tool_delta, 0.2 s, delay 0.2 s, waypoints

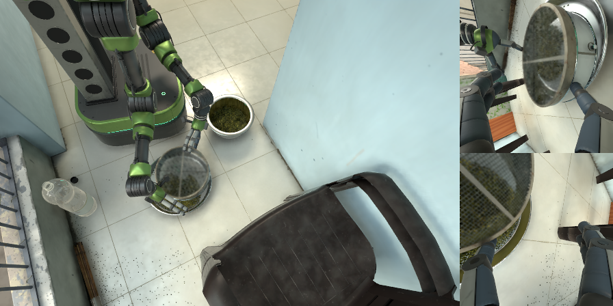R -183 1163 280, 63 75 -22, 56 -63 -54, 126, tips 0 -75 145, 12 74 147, -12 74 147. L -126 1130 530, -29 52 -81, 18 86 49, 111, tips 0 65 145, 12 -63 147, -12 -63 147. Camera 1290, 4 91 41, 100 -4 0

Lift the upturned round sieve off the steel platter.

R523466513499497505500t500499500 L496517472504506504484t500493502i500500500m500500500
